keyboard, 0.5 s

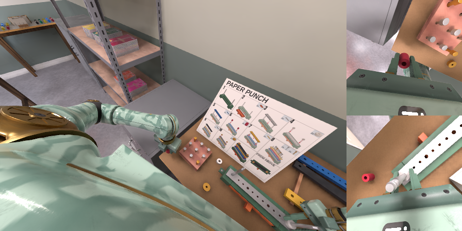R 439 583 -51, -45 89 -11, -24 0 97, 27. L -23 545 221, 1 100 0, 85 -1 -53, 27. Base. Camera 654, 0 78 62, 100 0 0

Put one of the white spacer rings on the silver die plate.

R> z16 L> x8
